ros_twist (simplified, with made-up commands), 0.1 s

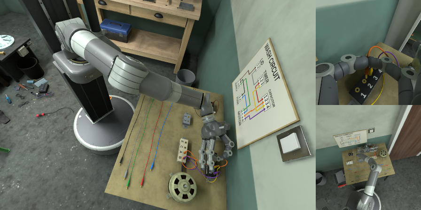R 865 154 126, 86 -41 -31, -40 -91 8, 0, tips 0 -12 158, 30 95 176, 0 7 160, -30 95 176. Base. Camera 706 -200 760, -31 45 -84, 71 70 11

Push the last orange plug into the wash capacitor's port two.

twist: {linear: {x: 0.024, y: -0.004, z: -0.059}, angular: {x: -0.07, y: -0.17, z: 0.01}}
gripper: {position: 0.001}
thumb: {thumb_x: 0.000, thumb_y: 0.000, thumb_z: 0.000}
index: {index_x: 0.000, index_y: 0.000, index_z: 0.000}
middle: {middle_x: 0.000, middle_y: 0.000, middle_z: 0.000}
ring: {ring_x: 0.000, ring_y: 0.000, ring_z: 0.000}
cmd_vel: {linear: {x: 0.000, y: 0.000}, angular: {z: 0.00}}
